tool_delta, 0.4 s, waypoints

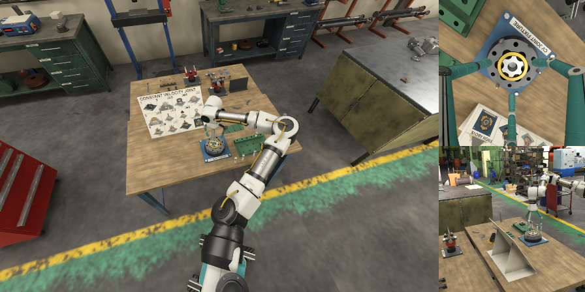R -32 870 634, 0 100 1, -91 0 -41, 88, tips 0 -50 199, 43 25 199, -44 25 199. Base. Head -76 56. Camera 987, 0 83 55, 100 0 0

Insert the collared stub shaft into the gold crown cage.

R500500481501501499499t500500500i500500500m500500500 B500501500
